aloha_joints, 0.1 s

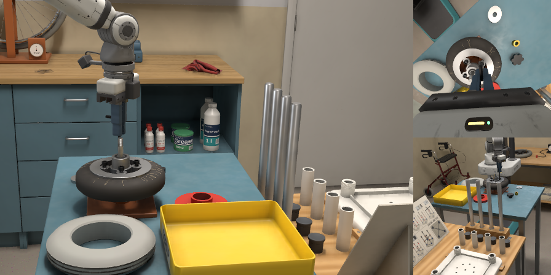R joints -29 28 94 0 58 59, 545 272 169, 0 1 -100, 50 87 0, 5. Torso joints 489. Base. Camera 511 -932 534, 18 94 -30, 98 -18 4
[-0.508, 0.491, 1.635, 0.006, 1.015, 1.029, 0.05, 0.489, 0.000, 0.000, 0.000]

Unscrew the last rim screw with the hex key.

[-0.507, 0.497, 1.636, 0.004, 1.009, 1.033, 0.00, 0.488, 0.000, 0.000, 0.000]
